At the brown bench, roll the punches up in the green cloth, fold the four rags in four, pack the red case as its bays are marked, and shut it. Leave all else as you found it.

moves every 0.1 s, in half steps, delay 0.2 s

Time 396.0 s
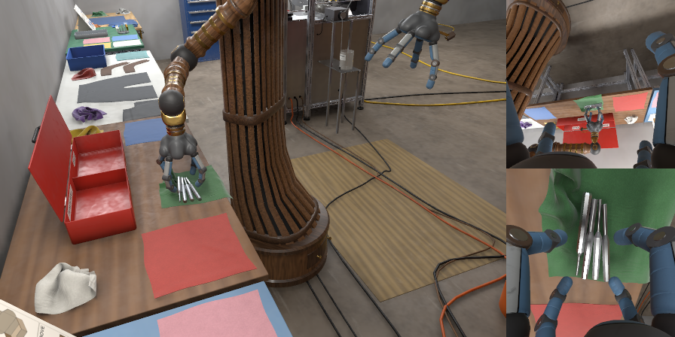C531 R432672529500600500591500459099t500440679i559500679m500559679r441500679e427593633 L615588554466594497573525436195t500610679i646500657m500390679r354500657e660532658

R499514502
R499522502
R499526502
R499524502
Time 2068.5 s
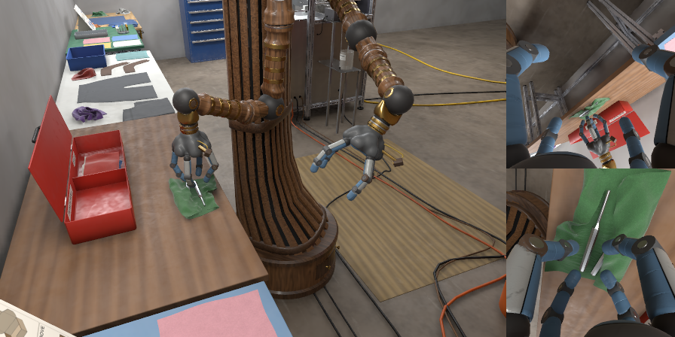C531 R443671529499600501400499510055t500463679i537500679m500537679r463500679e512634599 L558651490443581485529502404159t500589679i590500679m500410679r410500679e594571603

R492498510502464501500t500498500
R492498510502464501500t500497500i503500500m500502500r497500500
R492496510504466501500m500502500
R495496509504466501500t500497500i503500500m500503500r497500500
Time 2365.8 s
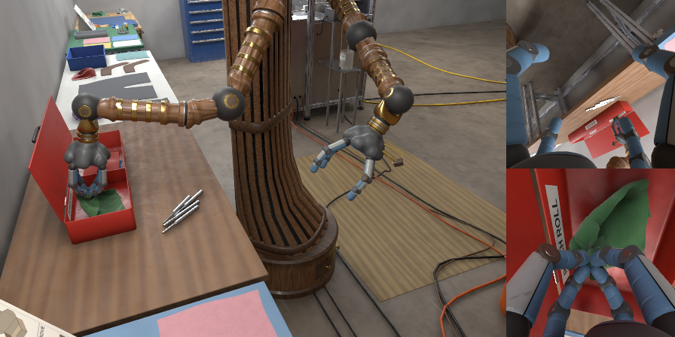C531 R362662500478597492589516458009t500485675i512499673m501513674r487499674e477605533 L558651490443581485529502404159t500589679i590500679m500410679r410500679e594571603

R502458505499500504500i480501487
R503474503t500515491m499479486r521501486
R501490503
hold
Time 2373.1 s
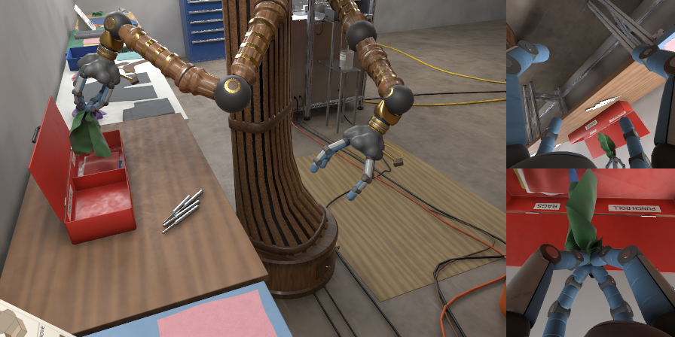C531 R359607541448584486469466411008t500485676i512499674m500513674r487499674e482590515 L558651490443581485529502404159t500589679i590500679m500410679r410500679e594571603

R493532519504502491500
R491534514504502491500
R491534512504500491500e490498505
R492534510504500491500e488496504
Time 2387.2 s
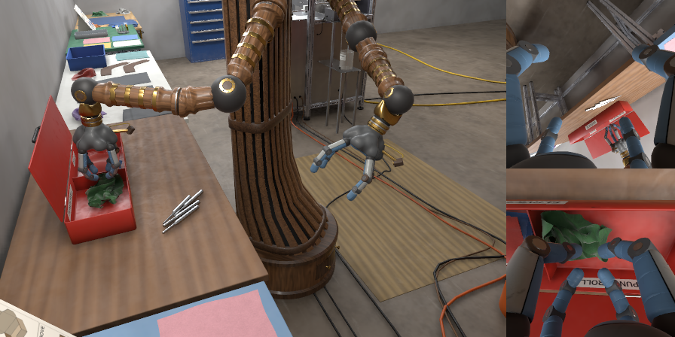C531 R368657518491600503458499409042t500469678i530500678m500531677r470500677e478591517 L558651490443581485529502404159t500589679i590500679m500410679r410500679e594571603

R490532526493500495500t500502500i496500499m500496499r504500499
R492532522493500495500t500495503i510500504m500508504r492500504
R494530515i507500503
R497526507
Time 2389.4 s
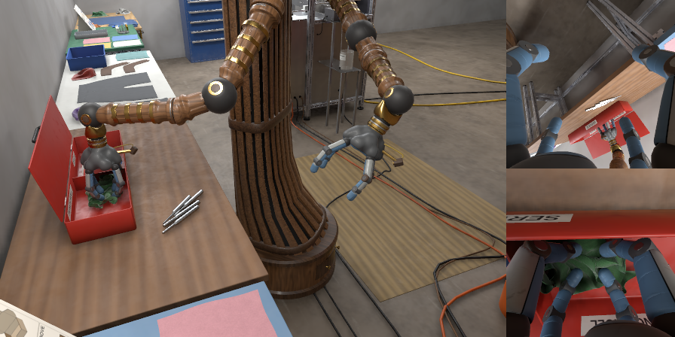C531 R365680524496600495458494409044t500468679i532500678m500532679r468500679e471595526 L558651490443581485529502404159t500589679i590500679m500410679r410500679e594571603

R505500487i501500500
R505500487t500499500m500501500r499500500
R505500487
R506500485
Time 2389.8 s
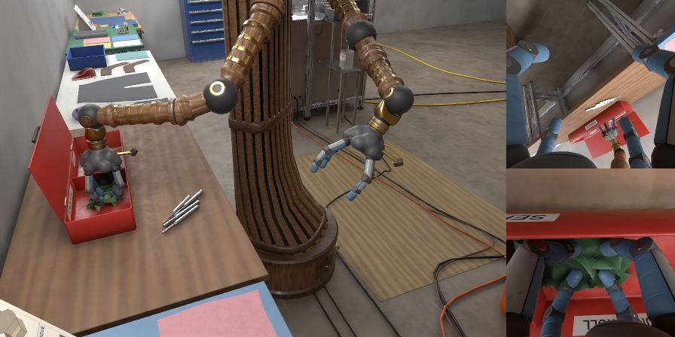C531 R366680520496600495458494409046t500467679i534500679m500532679r467500679e472595525 L558651490443581485529502404159t500589679i590500679m500410679r410500679e594571603

R506500485
R503500486t500497500i503500500m500504500r497500500
R502500490
R500500494t500497500i503500500r497500500
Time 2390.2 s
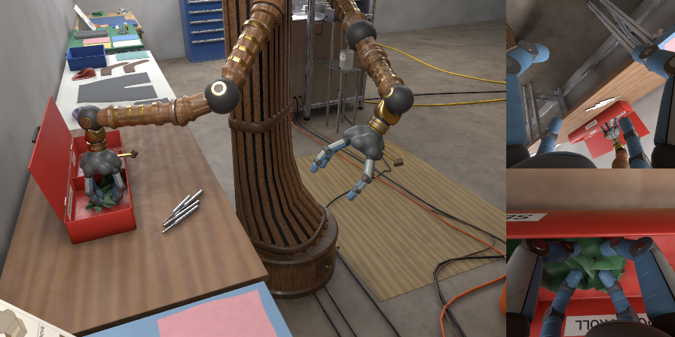C531 R368680517496600495458494409047t500466679i533500679m500533679r466500679e473595524 L558651490443581485529502404159t500589679i590500679m500410679r410500679e594571603

R500500496t500496500i504500500m500503500r497500500
R498500495t500496500i504500500m500503500r497500500
R498500495t500494500i505500500m500504500r496500500
R500500496500500500500m500504500r496500500
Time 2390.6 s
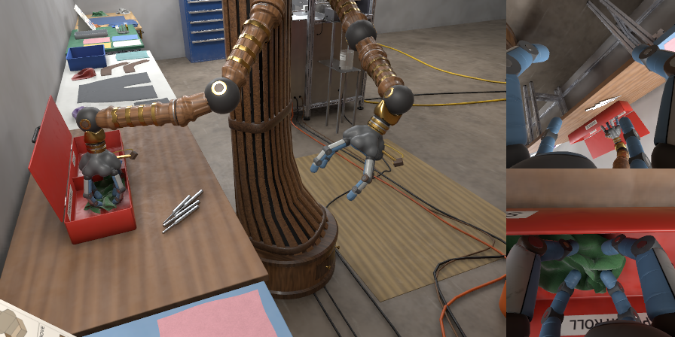C531 R368680515496600495458494409055t500462679i536500679m500537679r463500679e473594524 L558651490443581485529502404159t500589679i590500679m500410679r410500679e594571603

R500500494t500494500i505500500m500505500r495500500
R500500494501500498500t500494500i506500500m500505500r496500500
R498500495t500494500i508501500m500505500r495500500
R497500497t500494501i508501501m500505500r495500500
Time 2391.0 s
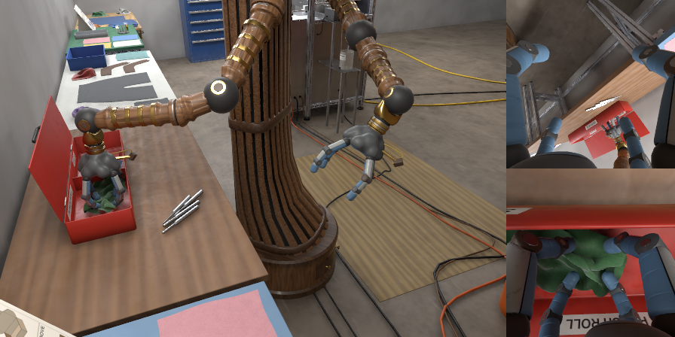C531 R367680513497600496459494409064t500457678i540500678m500541678r459500679e473594524 L558651490443581485529502404159t500589679i590500679m500410679r410500679e594571603

R500498496t500494501i506501501m500504500
R500498496t500493501i505500500m500505500r495500500
R498500493500500500500i502500500e494490493
R498500493t500494500i503500500m500505500r495500500
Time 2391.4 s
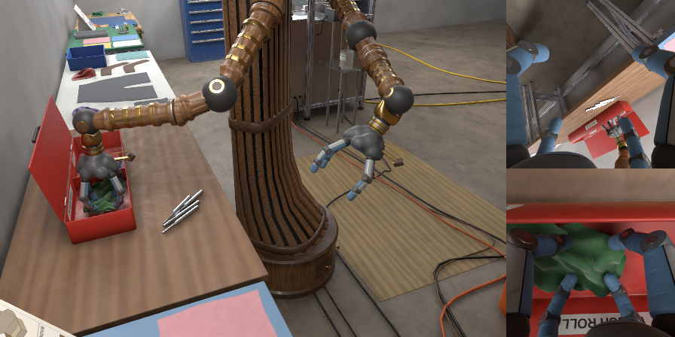C531 R367680511497600496458495409078t500449679i549500679m500547678r453500679e472593523 L558651490443581485529502404159t500589679i590500679m500410679r410500679e594571603

R498500493
R500500496t500495500i505500500m499507501r495500500
R500500496500502500500t500497500
R500500496t500496500i505500500m500507500r495500500
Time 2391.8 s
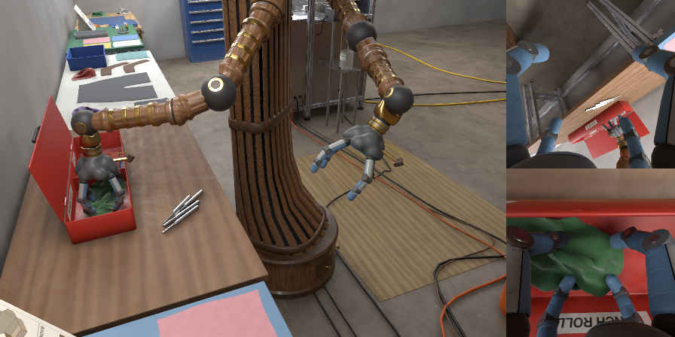C531 R367680510498600496459496409089t500443679i552500679m501551678r448500679e471592522 L558651490443581485529502404159t500589679i590500679m500410679r410500679e594571603

R498500495500500500500m500504500
R498500493t500496500i504500500m500506500r495500500
R498500493t500498500m500505500r497500500
R500498496m500503500
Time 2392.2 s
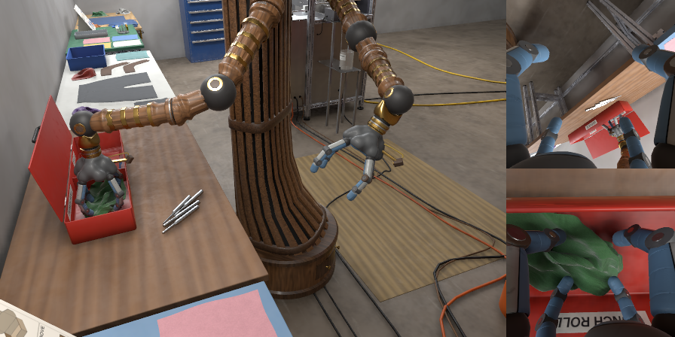C531 R367680508498600497458496409100t500438679i557500679m500558679r443500679e470591522 L558651490443581485529502404159t500589679i590500679m500410679r410500679e594571603

R501498498501500498500t500499500i499500500m500499500r502500500
Rt500505500i492500499m500492499r508500499
Rt500509498i486500497m500486497r514500497
Rt500512498i484500497m500484497r516500497
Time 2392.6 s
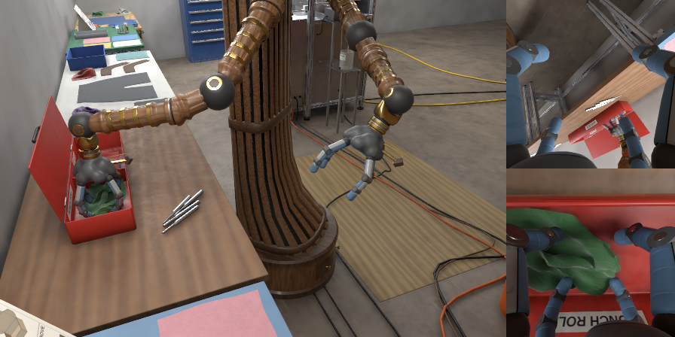C531 R367680507498600498458497409106t500436679i559500679m500561679r440500679e470590522 L558651490443581485529502404159t500589679i590500679m500410679r410500679e594571603

Rt500508499i490500498m500490498r510500498
Rt500496501i513500502m500511502r487500502
Rt500493502m500515503
hold
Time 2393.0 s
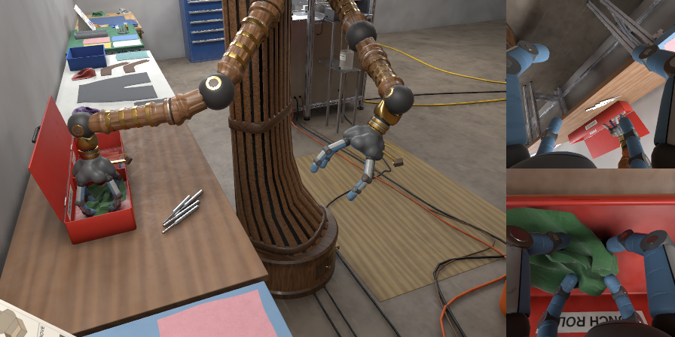C531 R367680507498600498458497409079t500447677i544500676m500546676r456500676e470590522 L558651490443581485529502404159t500589679i590500679m500410679r410500679e594571603

hold
R499480504
R499460504m500502500
R499452502m500501500
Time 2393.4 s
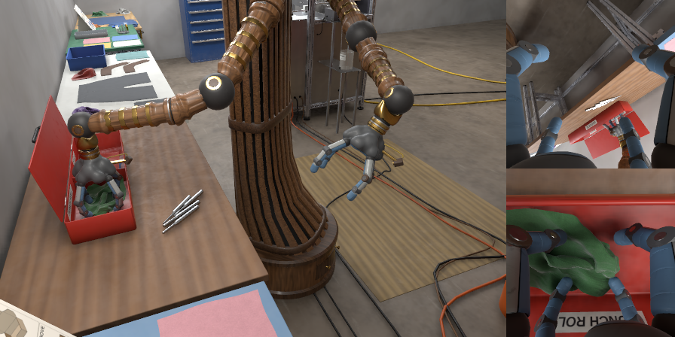C531 R367680507498600498458497409099t500440679i559500678m500559679r440500679e470590522 L558651490443581485529502404159t500589679i590500679m500410679r410500679e594571603

R502454501
R504452495503500503500
R506452489508500507500
R510454485510500508500e524490477
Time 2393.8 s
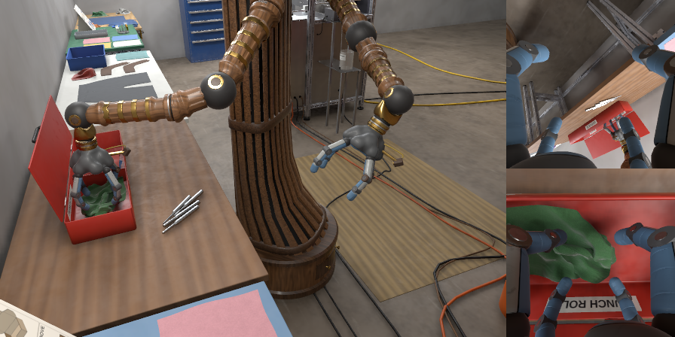C531 R367671507498600498458497409101t500440679i560500678m500561679r440500679e471589520 L558651490443581485529502404159t500589679i590500679m500410679r410500679e594571603

R512454485511500506500
R509452486512500507500
R509452488512500509500
R509452486510500508500
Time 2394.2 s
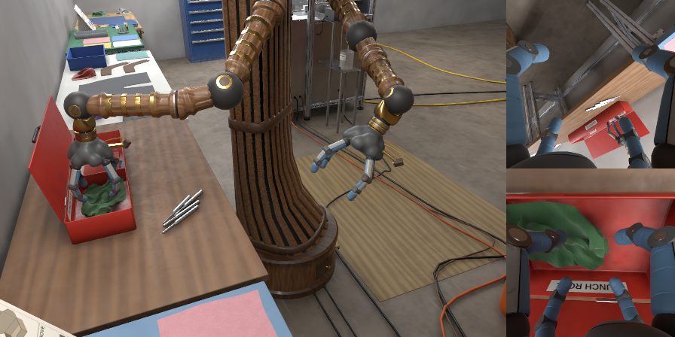C531 R369661503493600504458500409101t500440679i560500678m500561679r440500679e477587515 L558651490443581485529502404159t500589679i590500679m500410679r410500679e594571603

R510456485510500508500
R514468480510498508500
R520482475508498507500
R521488474508500507500
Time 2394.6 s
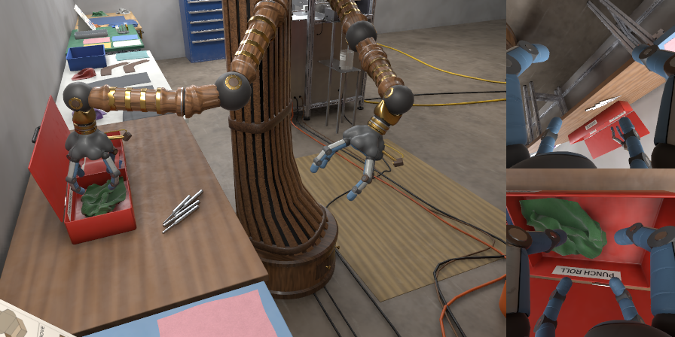C531 R371651500486598512458505409101t500440679i560500678m500561679r440500679e482587512 L558651490443581485529502404159t500589679i590500679m500410679r410500679e594571603

R521488472508500507500
R521488472506498507500e522494487
R521488472506498507500m500499500
R521488472506498507500
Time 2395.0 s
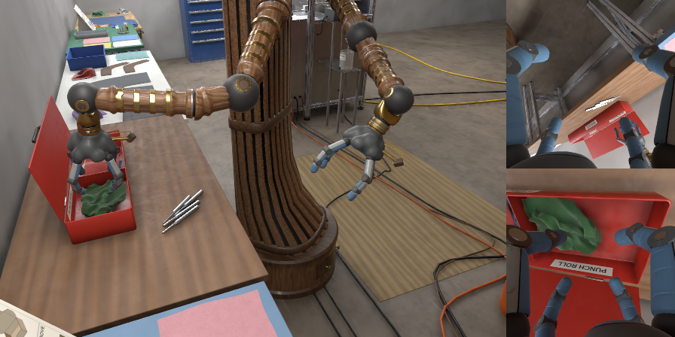C531 R375647494480596518458508409101t500440679i560500678m500561679r440500679e489588510 L558651490443581485529502404159t500589679i590500679m500410679r410500679e594571603

R523488472508498507500
R521488472508500507500
R520488475506500507500
R512492485
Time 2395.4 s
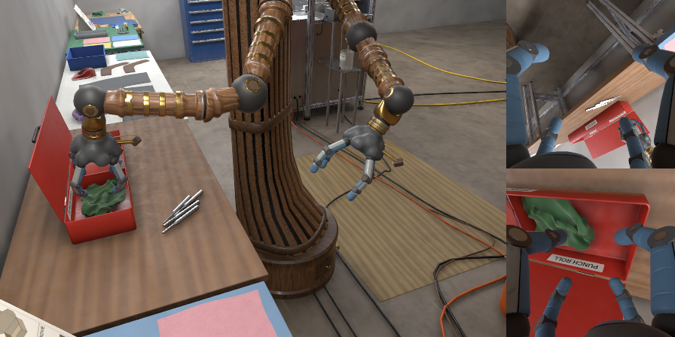C531 R379645488476594522459510409100t500440679i560500678m500560679r440500679e494588508 L558651490443581485529502404159t500589679i590500679m500410679r410500679e594571603

hold
hold
hold
hold
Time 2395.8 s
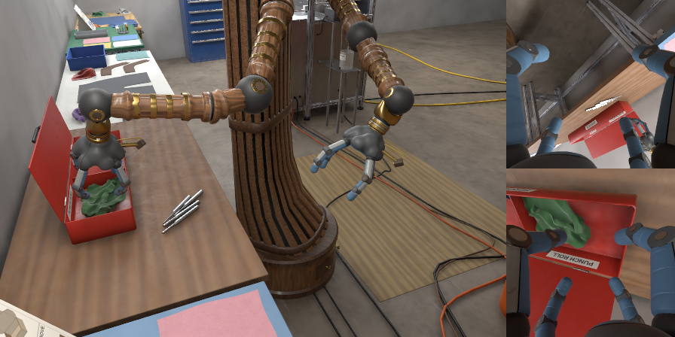C531 R382643483472593525459512410100t500440679i560500678m500560679r440500679e497588508 L558651490443581485529502404159t500589679i590500679m500410679r410500679e594571603

hold
R491502524497500497500t500501500m500499500r501500500
R481508544492500493500t500505499i493500499m500493499r507500499
R475510555490500492500t500502500i498500500m500498500r502500500
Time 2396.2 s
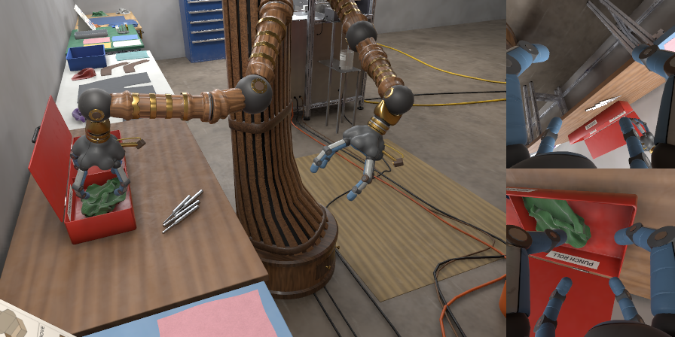C531 R382644483472593525459512410100t500440679i560500678m500560679r440500679e497588508 L558651490443581485529502404159t500589679i590500679m500410679r410500679e594571603

R476508553490502492500t500505500i496500500m500495500r504500500
R478510554491502490500t500504501i496500501m500496501r504500501
R479510552491500490500t500505500m500495500
R477508551490500492500t500505500i496500500m500495500r504500500
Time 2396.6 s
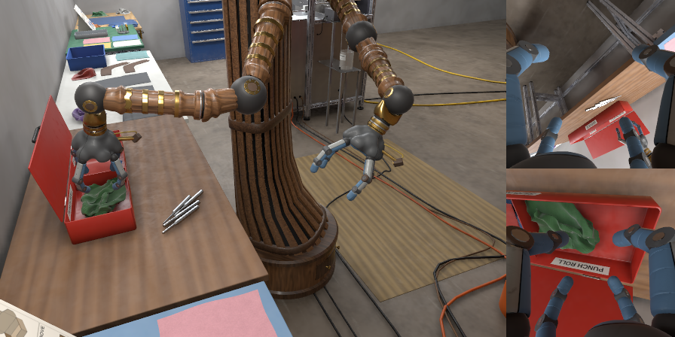C531 R378646494478596519459508409091t500445679i556500678m500555679r444500678e493590510 L558651490443581485529502404159t500589679i590500679m500410679r410500679e594571603

R477510551490502492500t500506500i495500500m500495500r505500500e470494506
R479510552492502493500t500505500i495500500m500495500r505500500
R479508552492502493500t500505500i495500500m500495500r505500500
R477508551490502492500t500505500i495500500m500495500r505500500
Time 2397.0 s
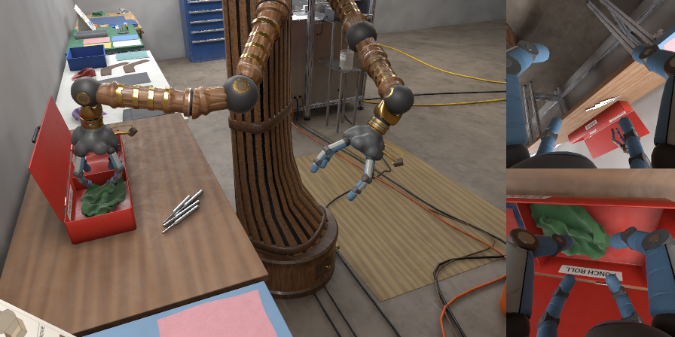C531 R373649504485598512459505409078t500452679i550500679m500549679r450500679e487589512 L558651490443581485529502404159t500589679i590500679m500410679r410500679e594571603

R477510549490500492500i495500500m500496500r505500500
R483520539492500493500t500502499i498500499m500497499r502500499
R488528526495500496500t500506498i492500498m500491498r509500498
R493532519495500496500t500500501i498500500m500499500r502500500
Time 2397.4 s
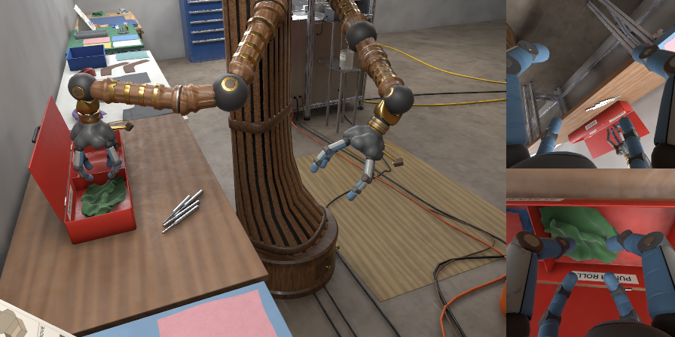C531 R369651515490599506459501409067t500457679i545500679m500544679r455500679e480589515 L558651490443581485529502404159t500589679i590500679m500410679r410500679e594571603

R494534517495500496500t500499501r500500501
R491532518495500496500t500497501
R491532518495500496500e481498510
R493532519495500496500
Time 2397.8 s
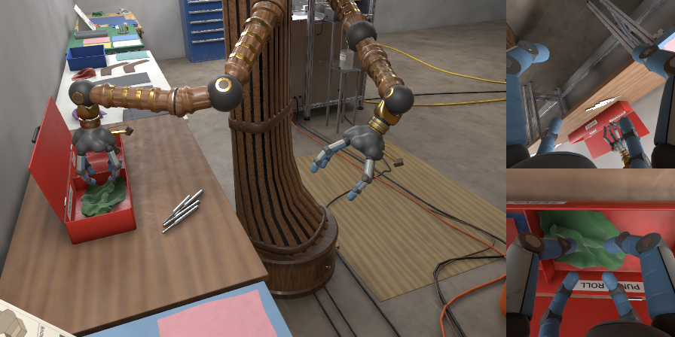C531 R367659518494600502459499409064t500458679i542500678m500541678r458500679e476590518 L558651490443581485529502404159t500589679i590500679m500410679r410500679e594571603

R493532519495500496500
R495530513
R498528506
R499528502
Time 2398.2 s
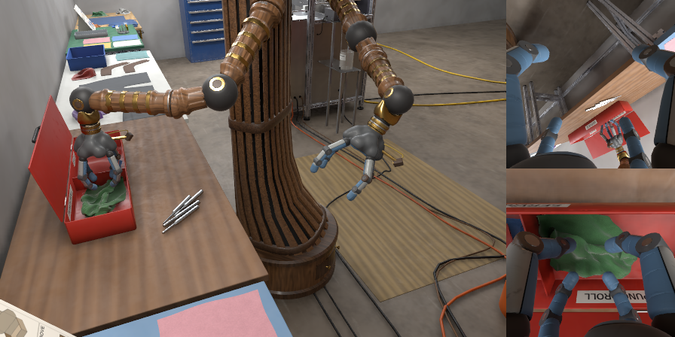C531 R366665521497600499459498409065t500457679i542500678m500542679r458500679e472591521 L558651490443581485529502404159t500589679i590500679m500410679r410500679e594571603

R500528504
R499526504
R499526502
R499526502
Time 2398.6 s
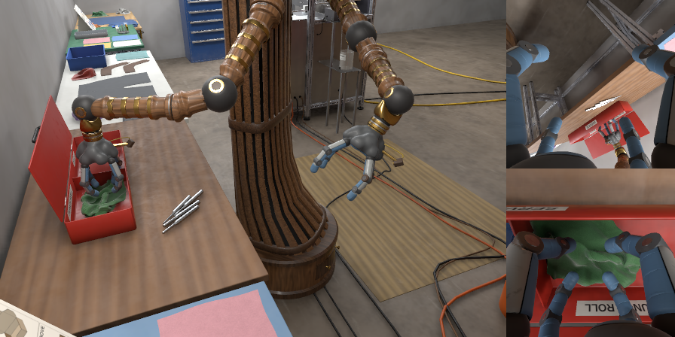C531 R366673522497600499458498409065t500457679i542500678m500542679r458500679e471593523 L558651490443581485529502404159t500589679i590500679m500410679r410500679e594571603

R499526504501500498500
R500518504
R500510504
R501508503
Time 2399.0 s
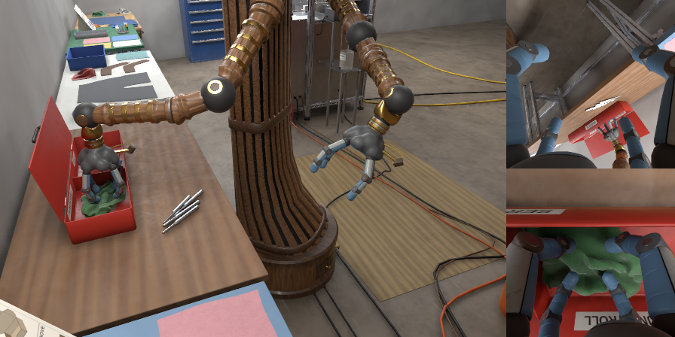C531 R365679522498600499459499409065t500457679i542500678m500542679r458500679e470594525 L558651490443581485529502404159t500589679i590500679m500410679r410500679e594571603

R499506502
R499504502
hold
hold
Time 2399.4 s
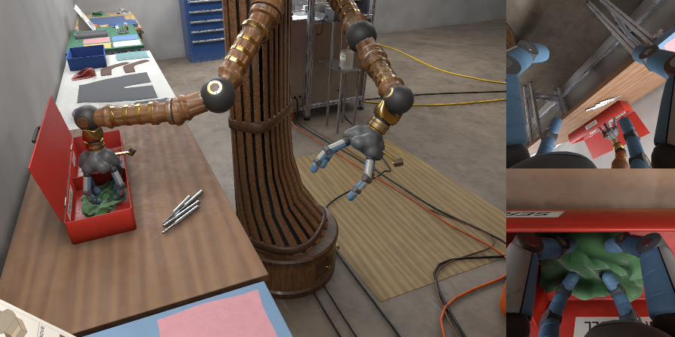C531 R365680522498600499458499409065t500457679i542500678m500542679r458500679e470594526 L558651490443581485529502404159t500589679i590500679m500410679r410500679e594571603

hold
R501500498i501500500m500501500r499500500
R503500493t500499500i502500500
R504500489e501492492
R504500489m500501500
R504500489
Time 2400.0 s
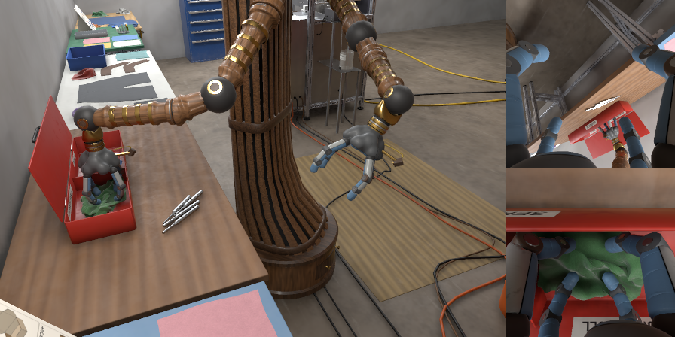C531 R366680520498600500459499409067t500456679i543500678m500543679r457500679e470594526 L558651490443581485529502404159t500589679i590500679m500410679r410500679e594571603

R504500491t500499499i501500500m500502500r499500500
R504500491
R504500491t500498499i503500500m500503500r497500500
R502498490t500498500i504500501
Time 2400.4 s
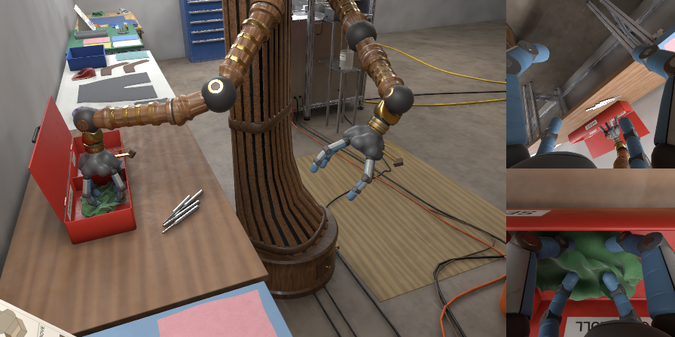C531 R367680518498600500459499409069t500455679i544500678m500544679r456500679e471593524 L558651490443581485529502404159t500589679i590500679m500410679r410500679e594571603

R501498492t500496500i506500501m500504500r496500500
R500498494t500498501i506500501
R498500495t500497501i507501501m500504501r496500500
R498500495i507501501
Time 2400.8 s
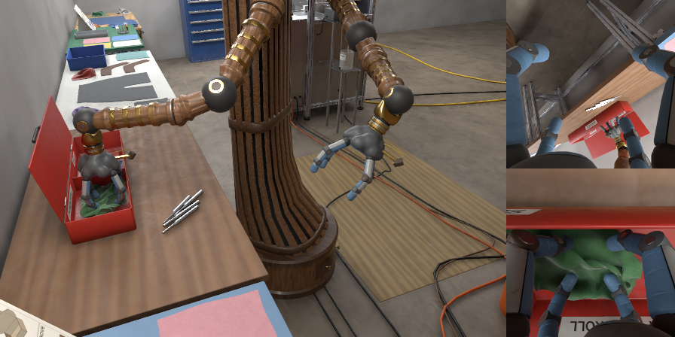C531 R367680515498600499459499409075t500452678i546499678m500547679r453500679e471593524 L558651490443581485529502404159t500589679i590500679m500410679r410500679e594571603

R498500493t500498500i507501501m500503500r497500500
R498500493t500498500i507501501m500503500
R500500494t500497500i507502501m500503500r498500500
R500500494t500497500i508502500m500504500r497500500
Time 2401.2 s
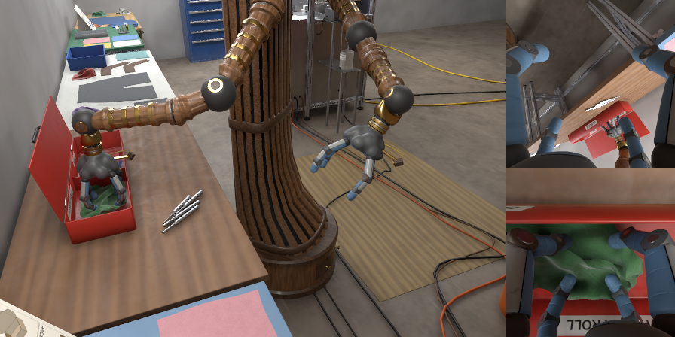C531 R367680514498600499459499409081t500449679i551499679m500550679r449500679e471592523 L558651490443581485529502404159t500589679i590500679m500410679r410500679e594571603

R498500493m500504500
R498500493t500498500i508502500m500505500r497500500
R500500496t500498500m500505500r497500500
R500500496t500497500i506502501m500506500r496500500
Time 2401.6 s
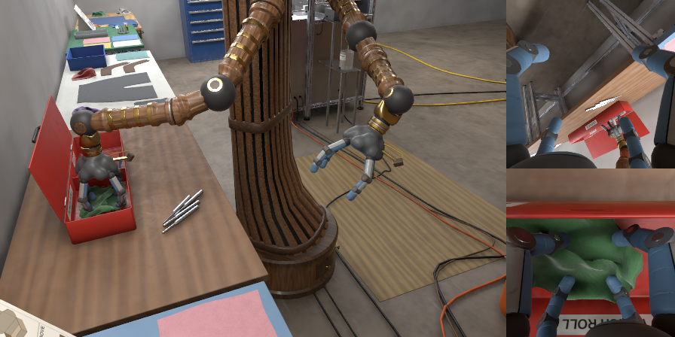C531 R367680512498600499459499409088t500446679i557500679m500553679r447500679e470592523 L558651490443581485529502404159t500589679i590500679m500410679r410500679e594571603

R500500494t500497500m500506500
R500500494t500496500i507502501m500507500r497500500
R498500493500502500500i506502500r497500500
R498502495t500497500i506502500m500505500r497500500
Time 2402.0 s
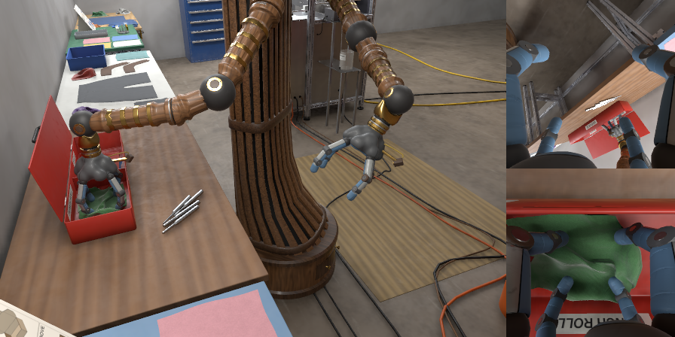C531 R367680510498600499459498409097t500443679i561500679m500559679r443500679e470591523 L558651490443581485529502404159t500589679i590500679m500410679r410500679e594571603

R500502496
R501500498500500500500i503501500
R500500500i501501500
hold
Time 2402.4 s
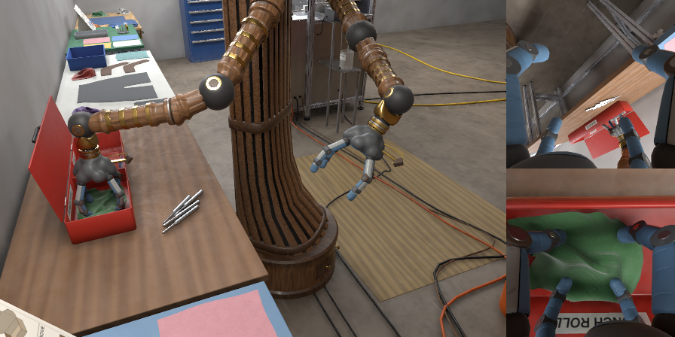C531 R367680508498600499458499409104t500439679i565500679m500563679r440500679e469591523 L558651490443581485529502404159t500589679i590500679m500410679r410500679e594571603

Ri499501501m501501501
hold
Ri498500501
R499498504i498500500m501500500
R499482504i497500500
R499462504m500499500
R499452502m499498500
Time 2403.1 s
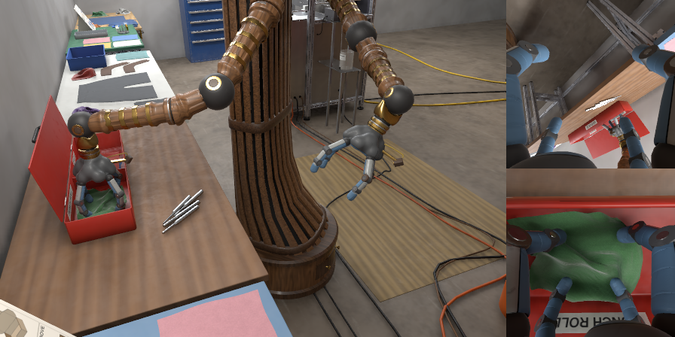C531 R367680508499600499458499409104t500439679i564500679m500563679r440500679e469591522 L558651490443581485529502404159t500589679i590500679m500410679r410500679e594571603

R502452501t500501500i497500500m499497500r501500500e502482484
R507452494501500503500t500503499i495500499m500496499r505500499
R509452486504500506500t500507499i491500498m500492498r510500498
R513452483506500507500t500501500i498500500m500498500r502500500
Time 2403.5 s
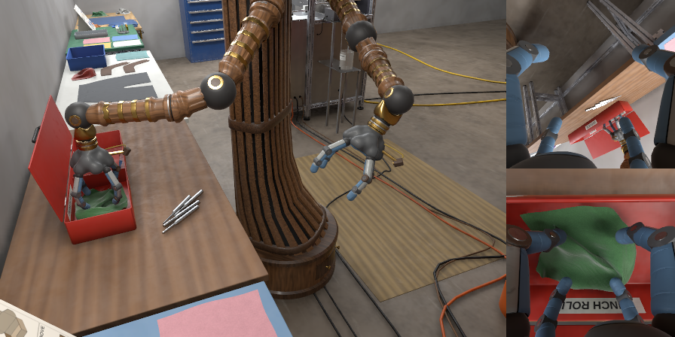C531 R367671508498600499458498409102t500439679i561500679m500561679r440500679e471589520 L558651490443581485529502404159t500589679i590500679m500410679r410500679e594571603

R513452483506500507500t500504499i494500499m500493499r505500499
R513452483504500506500t500500501i501500501m500500501r497500501
R513454483505500504500t500502501i499500501m500499501r500500501
R512452485505500504500t500501500i497500500m500498500r503500500
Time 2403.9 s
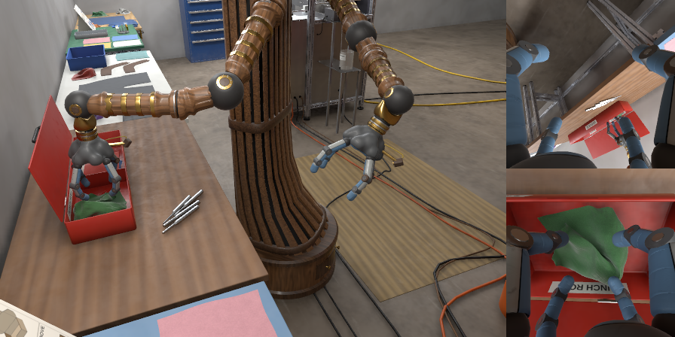C531 R369661504493600503458499409093t500444678i555500678m500556678r446500678e477588515 L558651490443581485529502404159t500589679i590500679m500410679r410500679e594571603

R515454482504498506500t500502500i498500500m500498500r502500500e525488479
R534470478504500506500t500503499i496500499m500496499r504500499
R555486472502500505500t500506498i492500498m500492498r507500498
R566494471500500506500t500501500i499500500m500499500r501500500
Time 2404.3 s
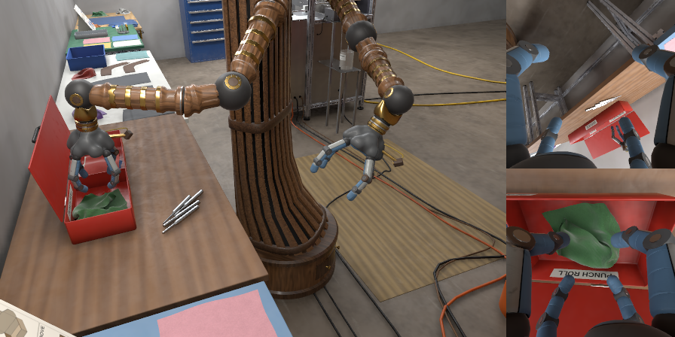C531 R372651500489599506459501409088t500446679i553500679m500554678r447500679e483586511 L558651490443581485529502404159t500589679i590500679m500410679r410500679e594571603

R566494471t500504500i494500499m500495499r506500499
R564494471499498504500t500499501i502500501m500501501r499500501
R564494471500498504500t500501500i497500500m500497500r502500500e565512497
R564494471500500504500t500507498i489500497m500489497r510500497
